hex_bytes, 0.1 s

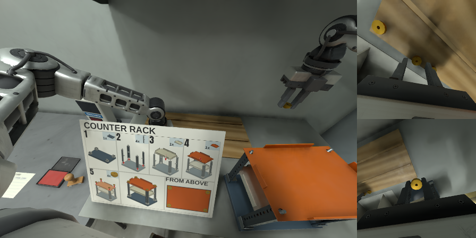R 386 255 341, 0 100 0, 97 0 -23, 27. L -77 463 314, 0 100 0, 94 0 33, 46. Base. Camera 509, 0 69 72, 100 0 0

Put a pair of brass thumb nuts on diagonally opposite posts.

800800800800800800D007F680385D80080080094E800800800
